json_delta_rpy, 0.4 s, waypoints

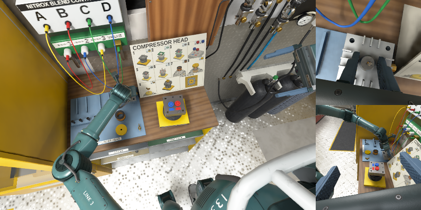R 382 -243 395, 12 95 -29, 95 -2 31, 110. L 638 220 57, 51 -2 -86, -4 -100 0, 33. Base. Camera 190 168 807, 41 -11 -91, -26 -97 0

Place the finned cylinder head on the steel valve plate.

{"right": {"position": {"x": 0.1, "y": 0.0, "z": 0.3}}, "left": {"position": {"x": -0.5, "y": -0.5, "z": 9.0}, "rotation": {"roll": -0.3, "pitch": -0.4, "yaw": -0.5}, "grip": 0.00}, "base": {"forward": 0.1, "left": -0.1, "turn_left": 0.0}}
